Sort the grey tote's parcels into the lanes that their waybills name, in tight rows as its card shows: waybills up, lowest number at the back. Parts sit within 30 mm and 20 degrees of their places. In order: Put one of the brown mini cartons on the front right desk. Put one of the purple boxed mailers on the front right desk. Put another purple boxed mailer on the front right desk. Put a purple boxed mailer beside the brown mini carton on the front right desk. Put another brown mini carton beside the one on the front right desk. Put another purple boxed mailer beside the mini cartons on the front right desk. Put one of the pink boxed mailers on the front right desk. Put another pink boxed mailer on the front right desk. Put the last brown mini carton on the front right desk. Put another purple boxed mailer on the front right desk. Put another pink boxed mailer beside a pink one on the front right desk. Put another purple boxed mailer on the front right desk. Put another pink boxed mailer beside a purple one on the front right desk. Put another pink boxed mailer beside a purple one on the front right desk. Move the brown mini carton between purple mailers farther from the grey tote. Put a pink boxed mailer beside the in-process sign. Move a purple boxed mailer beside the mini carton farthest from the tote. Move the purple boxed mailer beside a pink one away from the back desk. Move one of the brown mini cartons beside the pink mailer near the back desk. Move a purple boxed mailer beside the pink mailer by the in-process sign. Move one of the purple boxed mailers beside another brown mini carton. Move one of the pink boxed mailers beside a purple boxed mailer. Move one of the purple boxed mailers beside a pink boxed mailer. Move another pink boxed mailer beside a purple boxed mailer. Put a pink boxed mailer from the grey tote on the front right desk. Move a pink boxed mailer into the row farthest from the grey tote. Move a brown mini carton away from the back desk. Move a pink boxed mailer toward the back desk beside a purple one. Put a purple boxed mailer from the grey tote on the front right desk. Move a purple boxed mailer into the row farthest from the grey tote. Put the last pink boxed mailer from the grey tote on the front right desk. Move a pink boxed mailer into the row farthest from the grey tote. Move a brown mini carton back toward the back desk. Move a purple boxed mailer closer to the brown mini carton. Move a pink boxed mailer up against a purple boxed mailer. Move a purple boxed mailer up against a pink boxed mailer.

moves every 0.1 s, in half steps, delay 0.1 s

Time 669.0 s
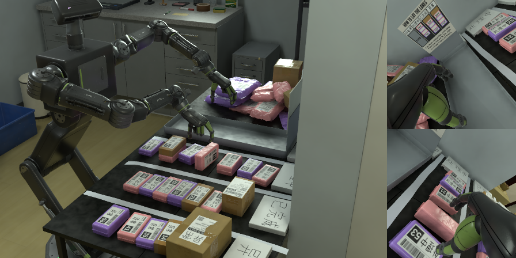C526 R507733702506600497590493457084t515497624i524597625m507596625r490540566l478540559e430683656 L529721765506600497410507543085t515503624i524404625m506403625r490460566l478461559e451652828

R519468488
hold
hold
hold
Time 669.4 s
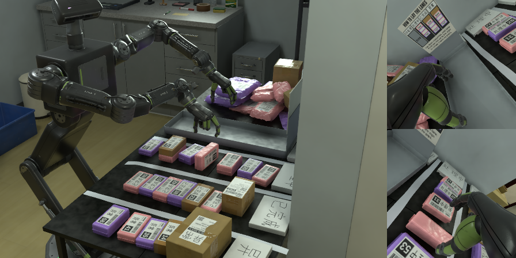C526 R510729701506600497590493457084t515497624i524597625m507596625r490540566l478540559e430681656 L529721765506600497410507544085t515503624i524404625m506403625r490460566l478461559e451652828

hold
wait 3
R499514497502504501500t500511500i500489500m500489500
R499532496501508503500t500508501i499495501m500496500
R499542496501510503500t500503500i500496500m500497500
